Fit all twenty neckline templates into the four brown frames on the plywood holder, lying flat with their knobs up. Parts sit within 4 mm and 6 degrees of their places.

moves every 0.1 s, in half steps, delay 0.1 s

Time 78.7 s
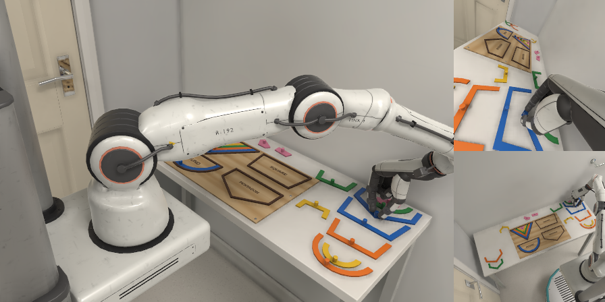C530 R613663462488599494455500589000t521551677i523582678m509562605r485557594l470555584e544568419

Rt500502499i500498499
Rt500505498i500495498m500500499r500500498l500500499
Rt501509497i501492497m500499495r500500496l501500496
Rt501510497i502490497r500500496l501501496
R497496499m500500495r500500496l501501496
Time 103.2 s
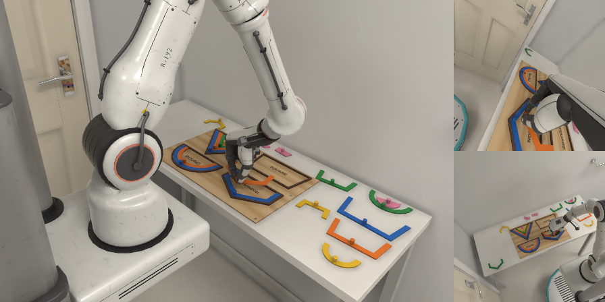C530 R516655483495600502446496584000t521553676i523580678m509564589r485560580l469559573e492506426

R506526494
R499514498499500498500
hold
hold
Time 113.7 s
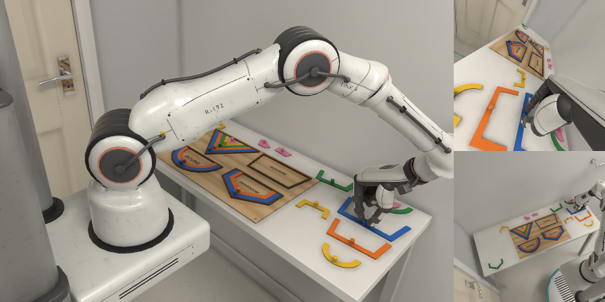C530 R601663453500600500444500583001t521548677i523579679m509562605r486557594l470555585e537545414

Rt501510498i501495497m500500497r500501497l500501497
Rt501514497i501493497m500500495r500500496l501500496
Rt501511497i501491497r500500496l501501496
R498494501m500500495r500500496l501501496
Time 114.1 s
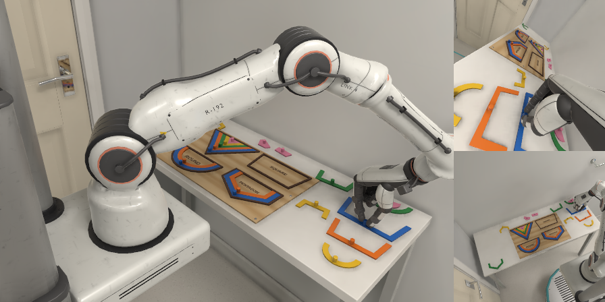C530 R601663452500600500444500583000t521550676i523578678m509562602r486557591l470556582e537545414

R498480501m500500496r500500496
R493462504m500500496r500501496l500501497
R476450518m500500496r500501496l500501497
R458452538502500499500
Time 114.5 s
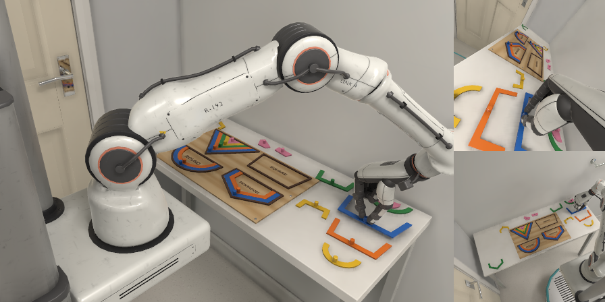C530 R601659453500600500444500583000t521551676i523578678m509562597r486557586l470557577e535542414

R438466555503500498500m500500496r499501496l500501497
R426480566m500500496l500501497
R423490568502502499500
R421496569503502498500m500501497r500502498
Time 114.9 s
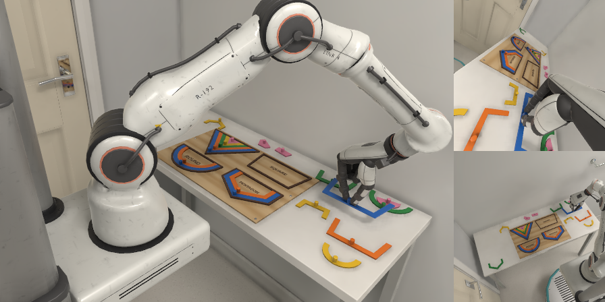C530 R589652464502600502444500583000t521551676i523578678m509563592r486558581l469559574e527531418

R421498569506502498500
R423498568
R423498568504500499500r499502499
R423498568505502497500
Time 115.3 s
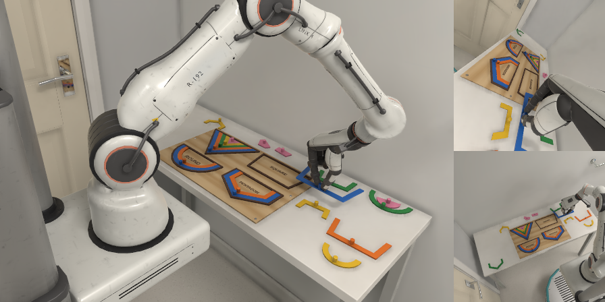C530 R572652479503600503445499584000t521551676i523578678m509564589r486560580l469559573e517522424

R423496568
R424498567504502499500
R424504567506500498500
R428508565506500498500
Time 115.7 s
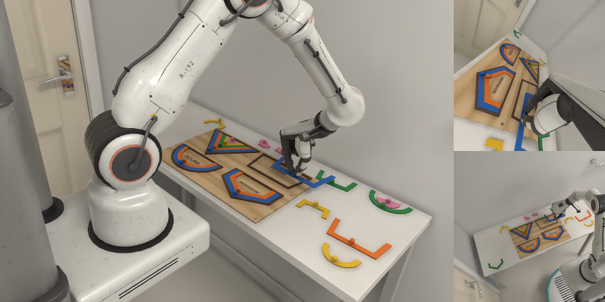C530 R555652495505600505446499584000t521551676i523578678m509564589r485561579l469559573e508517430

R442518550
R461524535504502499500
R482528517
R495524503
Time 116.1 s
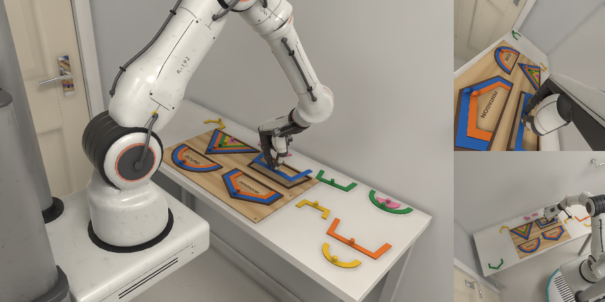C530 R542656506506600507447498585000t521551676i523578678m509564589r485561579l469559573e504516435

R501514497
hold
hold
hold
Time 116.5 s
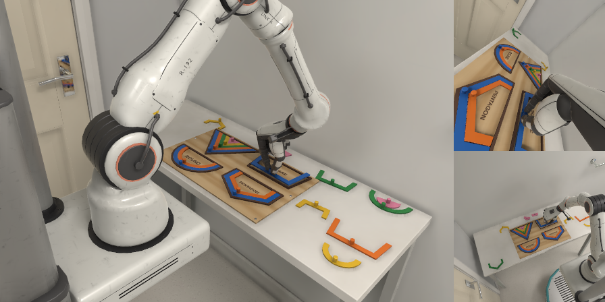C530 R542659507506599508447497585000t521551676i523578678m509564589r485561579l469559573e505517437

hold
hold
R501500497
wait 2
R500500500498496501500
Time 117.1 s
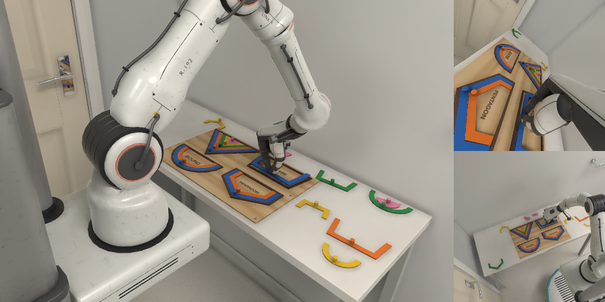C530 R542659507506599508447497585000t521551676i523578678m509564589r485561579l469559573e506518437

R499502503498494504500
R499504503499496503500
R497504499
R495502496500500500500
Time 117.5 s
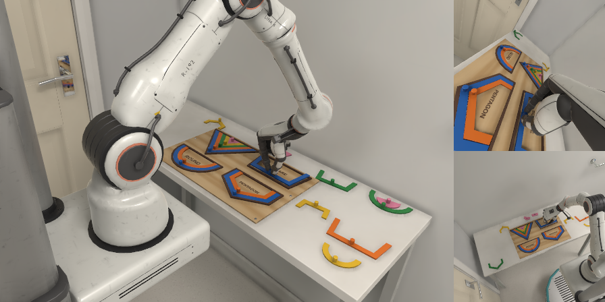C530 R542660507504600507444496583000t521551676i523578678m509564589r485561579l469559573e507519438

R497500495498500501500
R499500498494500506500
R501500502491500508500
R503500501493500507500
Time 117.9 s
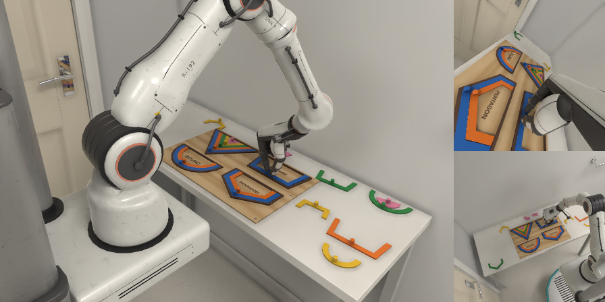C530 R541661507502600504445497583000t521551676i523578678m509564589r485561579l469559573e507520438

R502500499496500505500
hold
R500500500498500501500
hold
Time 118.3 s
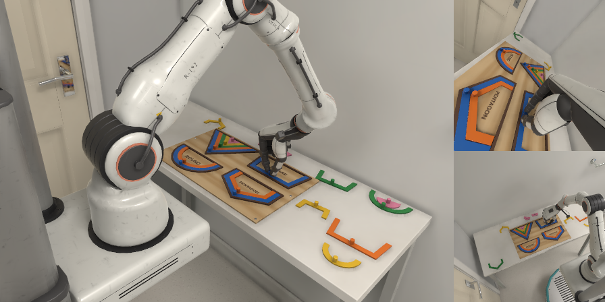C530 R542661507498600501445498583000t521551676i523578678m509564589r485561579l469559573e509522440

hold
Rt501507498i501493497
Rt500502499i500497499
R499498498t500499500i500501500
Rt500499500i500501500
Rt500499500i500502500
Rt500498500i499503500
Rt500496500i499506500m500499502r500499502l500499502
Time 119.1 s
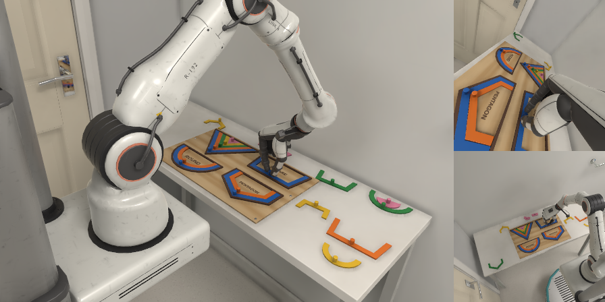C530 R542661507498600501445498583002t521548676i523579678m509564589r485561579l469559573e509522440

Ri499506500m500500503l500498505
Rt500499500m500499510r500497508
Rt501501500m500499506r500498505l501498507
R499494498t501502500m500497507l501499506
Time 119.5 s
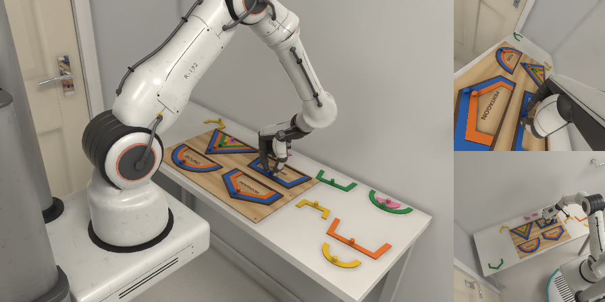C530 R542661507498600501445498583008t521545676i522586678m509563594r486559584l469557577e509522440

R499480498m500498506r500500503l501499505
R504466495
R529464483501500497500r500500503l501500502
R561472469502500496500m499501502r500500503
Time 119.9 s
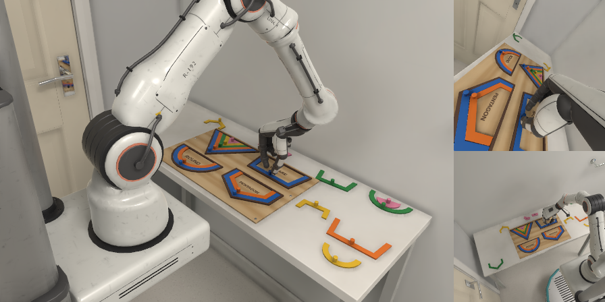C530 R542658507498600501444498583005t521547676i522586678m509560603r486558589l469555583e508520439

R581484459503500498500r500500503
R592492454502500496500m500501502r500500503
R594498454501500494500m500501501r500499502
R591498456501500494500i501500500
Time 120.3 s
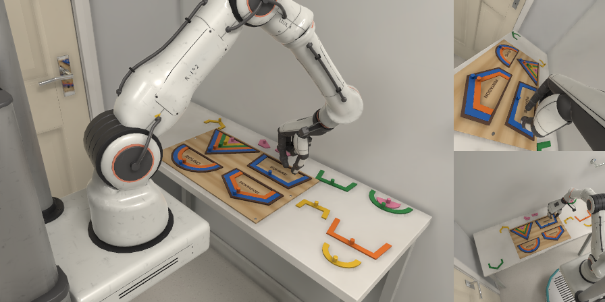C530 R559654499501600503444498583005t522547676i522586678m509561605r486558593l470556584e513522434

R593498455501498494500
R592498454501498494500i499500500
R592500454501500494500i499500500
R590500455501500494500
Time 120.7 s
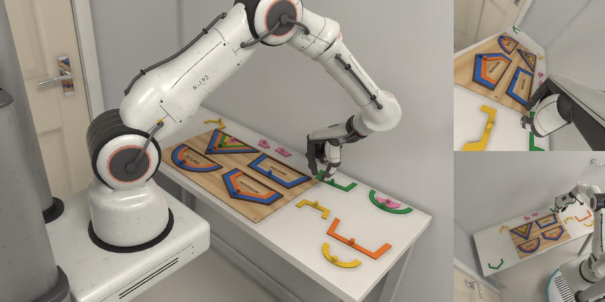C530 R579654490504600505443498582006t522547676i523586678m509562605r486557594l470556584e522529429

R591498456501500494500
R591498456503500493500
R593500455503500493500
R587504457501500494500
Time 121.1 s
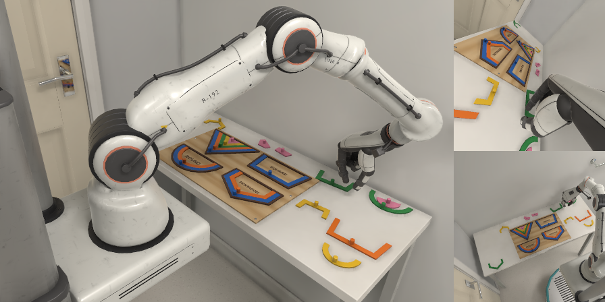C530 R600654480507600507443499582006t522547676i522586678m509562605r486557594l470556584e532540425

R574508463500500493500
R559512470
R538516482501500494500
R519518490
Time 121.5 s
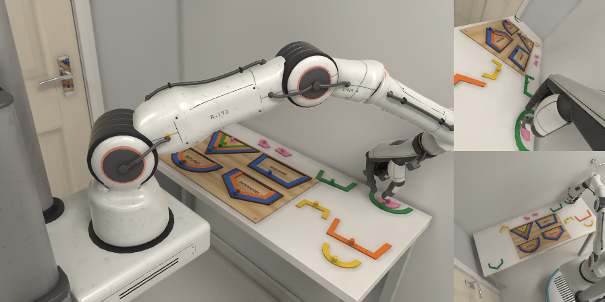C530 R617656472510599508443499582006t522547676i522586678m509562605r486557594l470556584e540555421

R507510496
hold
R498498501
hold
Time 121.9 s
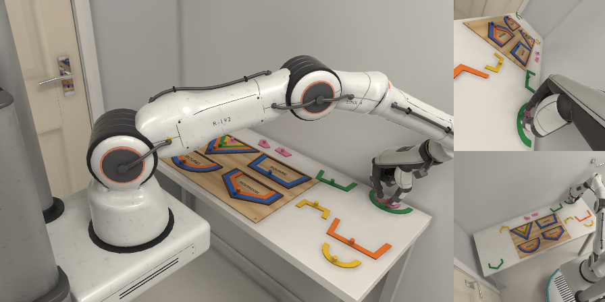C530 R621658471511599508443500582006t522547676i522586678m509562605r486557594l470556584e541559420

hold
hold
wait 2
R497496502
hold
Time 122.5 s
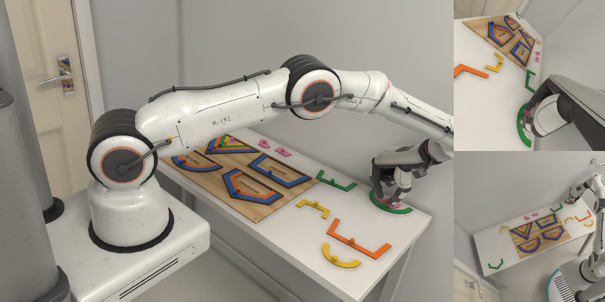C530 R621658471512599508443500582006t522547676i522586678m509562605r486557594l470556584e541559420

hold
R497498499
hold
R497500499
R497508499
R496518498
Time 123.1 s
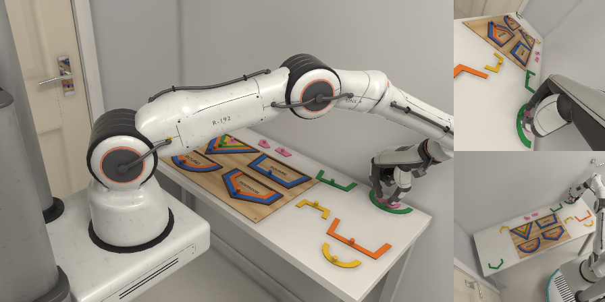C530 R620659471512599508443500582006t522547676i522586678m509562605r486557594l470556584e541559420

R496520498
R497516499
R497508499
hold
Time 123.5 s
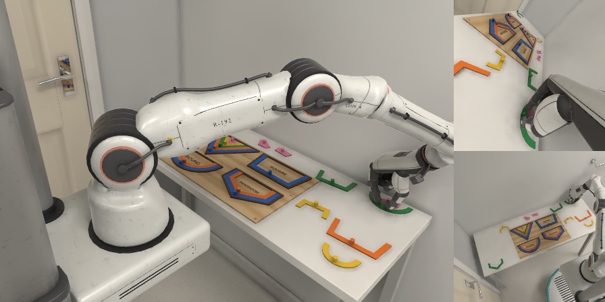C530 R620663471511599508443500582006t522547676i522586678m509562605r486557594l470556584e542561420

hold
hold
Rt500504500i501495500
R500500500
Rt500504500i501494500
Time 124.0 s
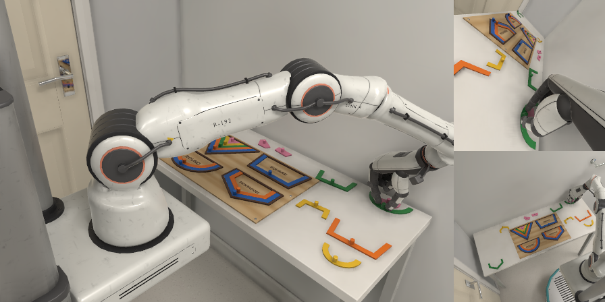C530 R620663471512599508443500582002t522549676i523584678m509562605r486557594l470556584e542561420

R497500499t499499500i500494500
Ri500494500
Rt500502499i500498499
Rt501508498i501497498m500500498r500501498l500500499
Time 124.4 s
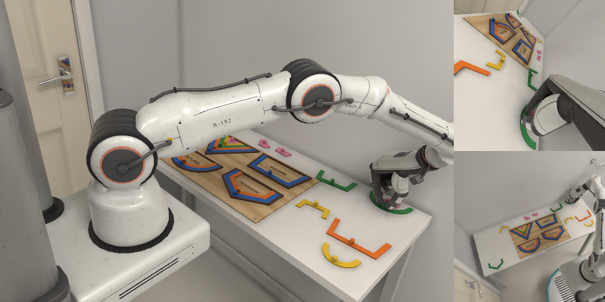C530 R620663471512599508443500582000t521548677i523577679m509562605r486557594l470556584e542561420

Rt501512497i501494497m500500495r500500496l501500496
R497490499t501512497i501492497r500500496l501501496
R497472499t501510497i501491497m500500495r500500496l501501496
R484456505m500500496r500500496l501501496
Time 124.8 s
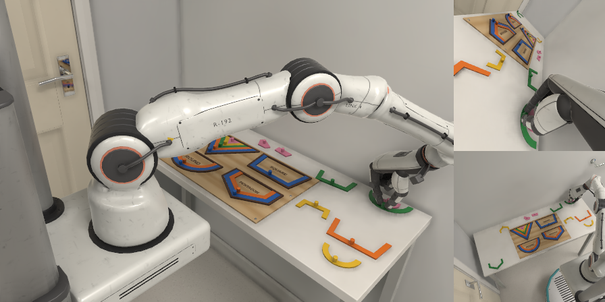C530 R620662471512599508443500582000t521551676i523579678m509562600r486557589l470556581e542561420

R459450515m500500496r500501496
R434456524m500500496r500501496l500501497
R411470532t501509498m500500496r500501496l500501497
R401486535501502502500m500500496r500501496l500501497
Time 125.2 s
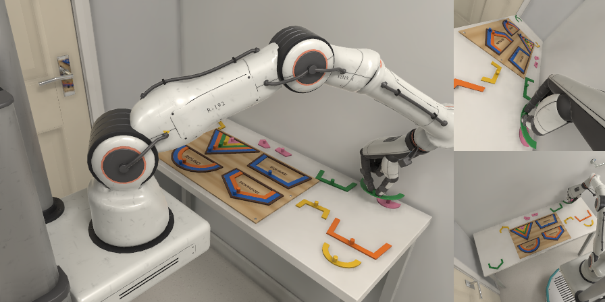C530 R610653475512599508443500582000t521551676i523579678m509562595r486558584l470558576e536546421

R399494536m500500496l500501497
R399498536m500501496r499502498
R399500536
R397498537503500501500
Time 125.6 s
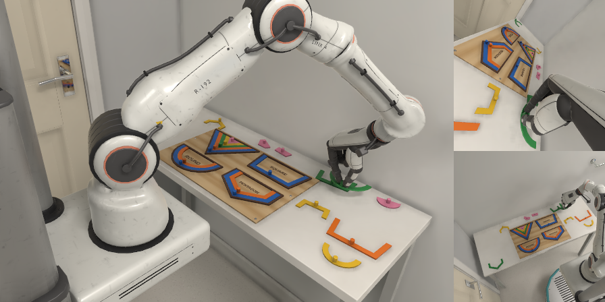C530 R588652483512599508444500583000t521551676i523579678m509563590r486559581l469559573e524530424

R397498537m500501499r500502499
R399498536
R399498536
R399498536
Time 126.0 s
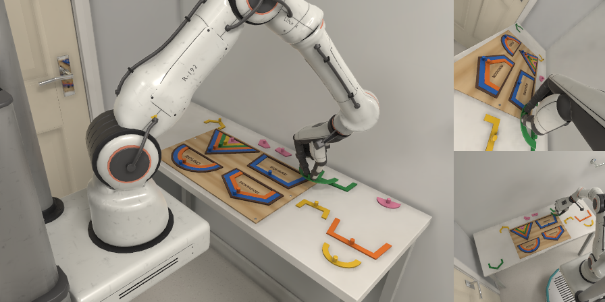C530 R566652491513599509444500583000t521551676i523579678m509564589r486561580l469559573e513519427

R399498536
R399498536503500501500
R399498536
R399498536
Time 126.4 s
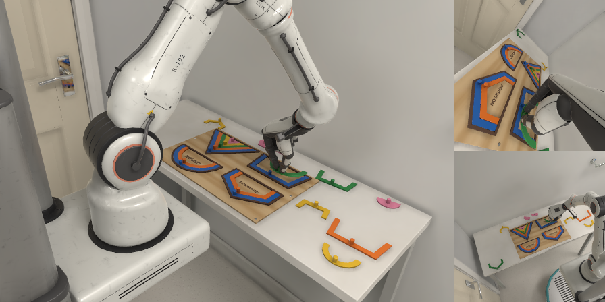C530 R544652499513599509445500583000t521551676i523579678m509564589r486561580l469559573e501512429

R399498536
R401498535504502502500
R401498535
R401496535
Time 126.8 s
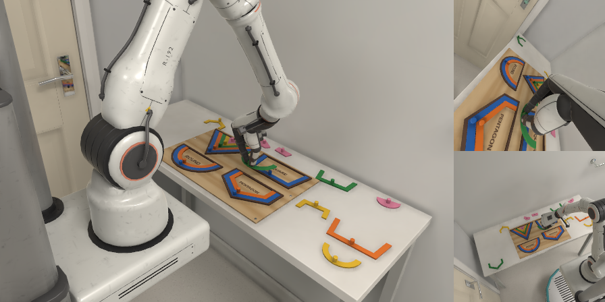C530 R522652507513599510446499584000t521551676i523579678m509564589r486561580l469559573e490507431

R399498536
R401498535
R399498536
R400498537504500502500
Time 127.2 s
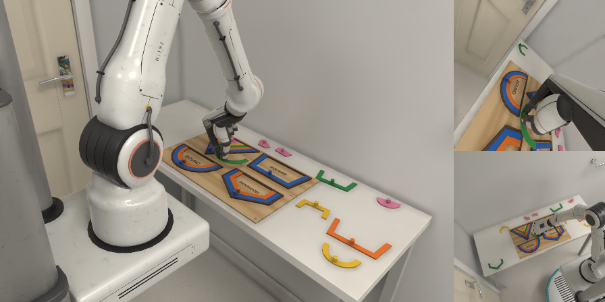C530 R500652515513599510446499584000t521551676i523579678m509564589r486561580l469559573e481504433

R400500537
R411508532
R427518527503500501500
R455524515
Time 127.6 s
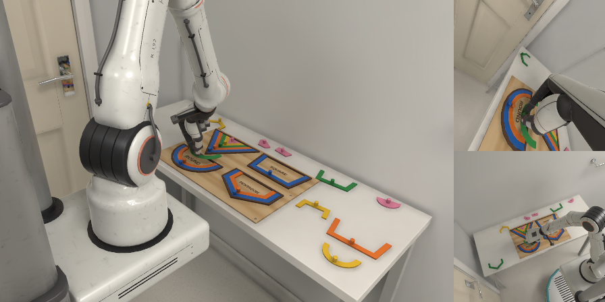C530 R479654522514599510446499584000t521551676i523579678m509564589r486561580l469559573e472504436

R480528506
R498522501
R503510501
R502500499503500501500
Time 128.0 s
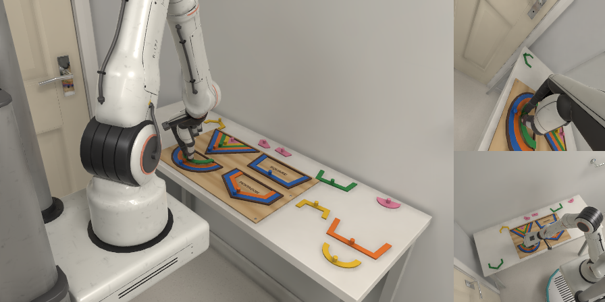C530 R475659524513599511446498584000t521551676i523579678m509564589r486561580l469559573e472506442

hold
hold
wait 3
R503500498
hold
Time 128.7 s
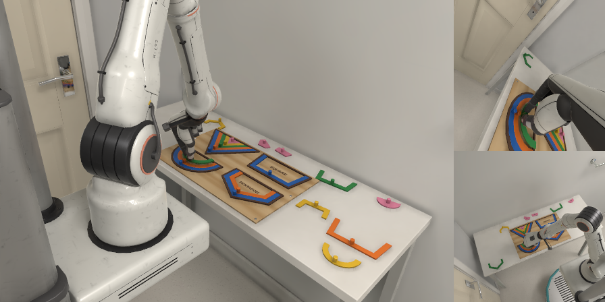C530 R475659524513598511446498584000t521551676i523579678m509564589r486561580l469559573e472506442

hold
R501498497
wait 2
R499500496501500497500
R497504495499500496500
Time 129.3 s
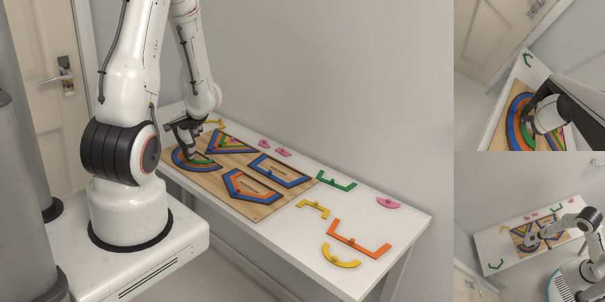C530 R475659524514598512446498584000t521551676i523579678m509564589r486561580l469559573e472506442

R497506495
R498506497
R498502497
R498500497t502509497
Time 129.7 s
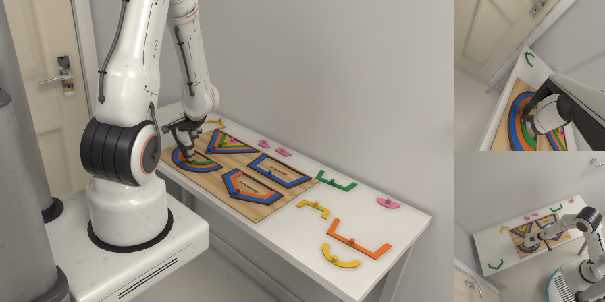C530 R475661523515598511446499584000t521551676i523579678m509564589r486561580l469559573e472507443

R499498498497500502500
R502500499494500506500
R504500499494500506500
R503500498496500505500
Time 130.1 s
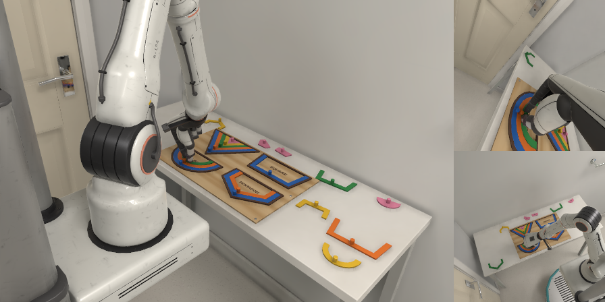C530 R475661523513599508446500584000t521551676i523579678m509564589r486561580l469559573e472507444

R502500499
R501500497498500501500
hold
hold
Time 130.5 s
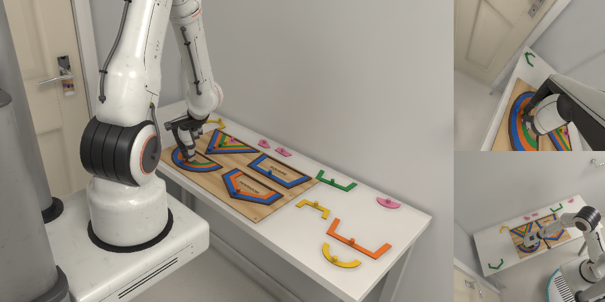C530 R475661523511599507446500584000t522551676i523578678m509564589r486561580l469559573e473507444

Rt501507498i501494498
R501498497t500502499i500498499
Rt500499500i500501500
Rt500499500i500501500
Rt501498500i500502500
Rt500498500i499503500
Rt500497500i499504500
Rt500499500
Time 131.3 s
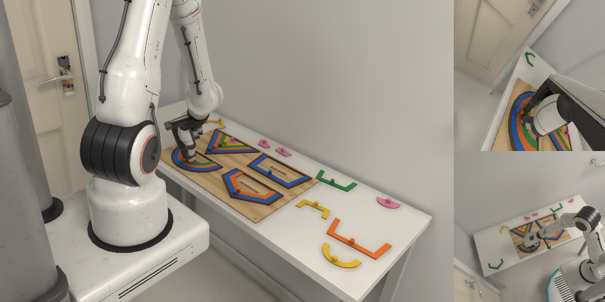C530 R475661523511599506446501584003t522548676i523581678m509564589r486561580l469559573e473507444

hold
Rt500501500
R500496500
R500480500
R494464502i500502500m500500503r500499502l501498503
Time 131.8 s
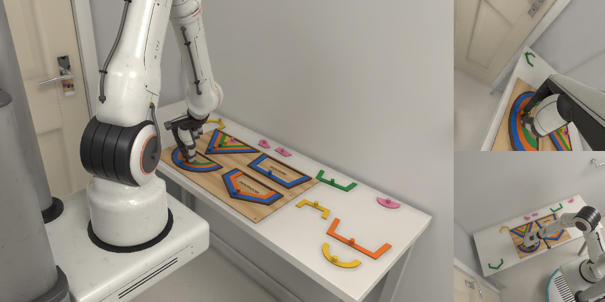C530 R475661523511599506446501584005t521547676i522583678m509564589r486561580l469559573e473507444

R468462521499500503500m500498509r500500505l500499505
R439474543t500499500i500502500m499499506r500499506l500499504
R422486559498500504500m500499509r500499504l501498507
R414492562498500504500m500499507r500496506
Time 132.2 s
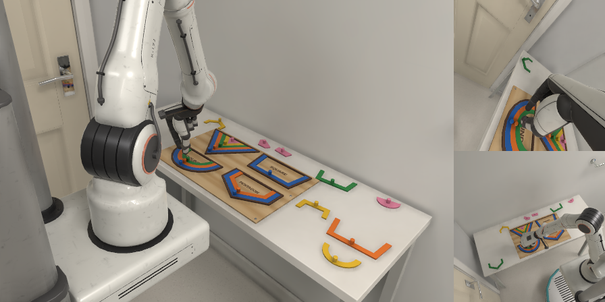C530 R468654528510599506446500584005t521547676i522586678m509563596r486560585l469558577e469505442

R412496566499500506500m499499507r500498507l501499506
R412496566499500506500m499500503r500498505l500500503
R415496564499500506500m499500502r500500503
R415494564
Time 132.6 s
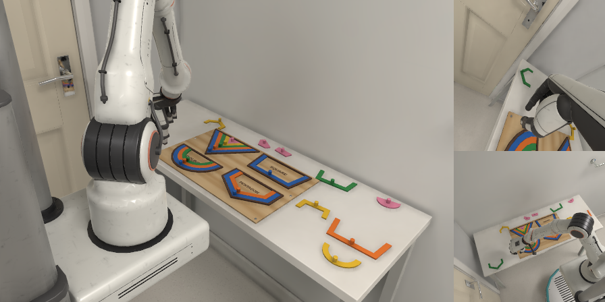C530 R449654542507600503446502584006t521547676i523586678m508561604r486557592l470555584e462509450

R413496565502498506500
R413496565500498507500
R413496565499500506500
R415496564501500504500i501500500
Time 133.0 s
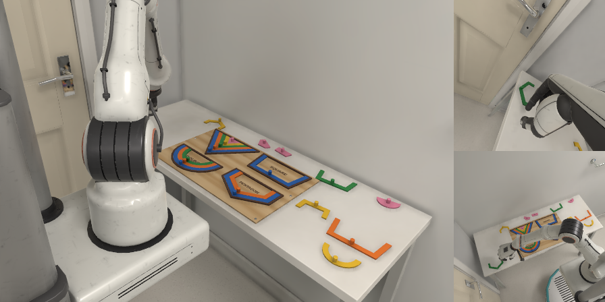C530 R430654557504600501445501584005t521547676i523586678m508561605r486557594l469555584e455515458

R425502557502500506500
R440510544
R461514531502500503500
R478514517502500503500
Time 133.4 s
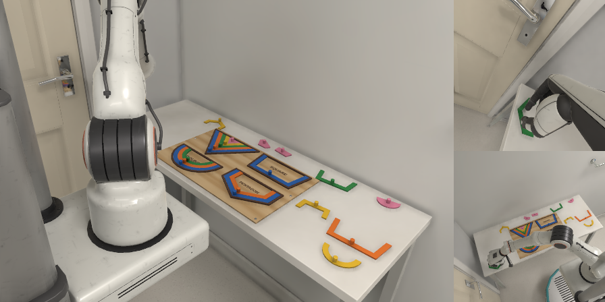C530 R413656569502600500445501584005t521547676i524586678m508561605r486557594l469555584e448523466

R493510507
R498504501
hold
hold
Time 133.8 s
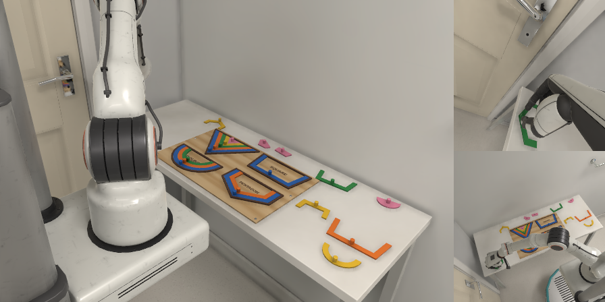C530 R410659571500600500445500584005t521547676i524586678m508561605r486557594l469555584e447526469

R502508499
R502520499
R501522497
R499514498
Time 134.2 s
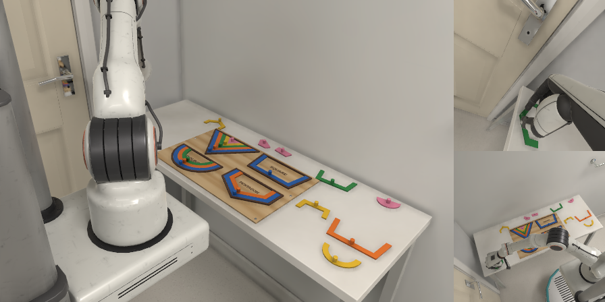C530 R410661571500600500445500584005t521547676i524586678m508561605r486557594l469555584e446527470

R499508498
hold
hold
Rt500502500i499499500
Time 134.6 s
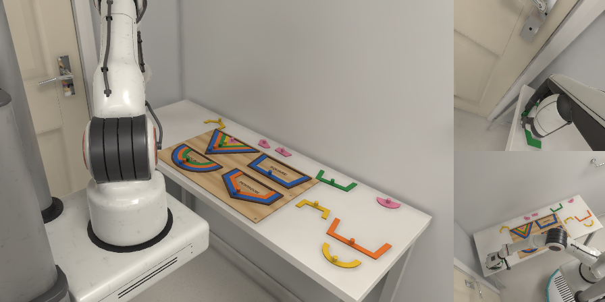C530 R410663571500600500445500584005t521547676i524586678m508561605r486557594l469555584e446529471

Rt500504500i500497500
Ri500496500
Rt500504500i500496500
Rt500498500i500496500
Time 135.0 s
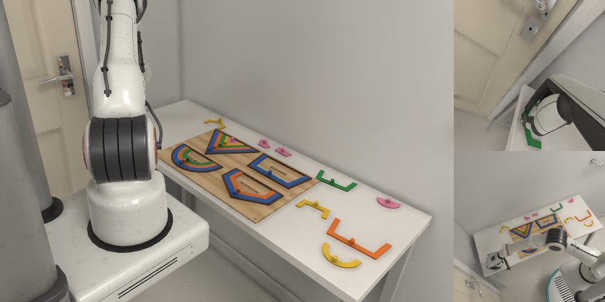C530 R410663571500600501445500584001t521550676i524583678m508561605r486557594l469555584e446529471

Rt500498500i500496500
Ri500495500m501500501
Ri500495500
Rt500503499i499498499m501500500
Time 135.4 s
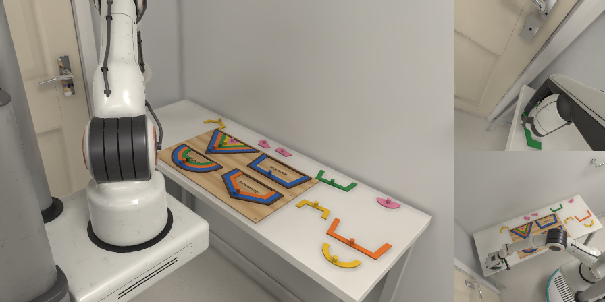C530 R410663571500600501445500584001t521548677i523578679m509561605r486557594l469555584e446529471

Rt501507498i501496498m500500497r500500498l501500498
Rt501511497i501493497m500499495r500500496l501501496
Ri501492497m500500495r500500496
R501496497m500500495r500500496l501501496
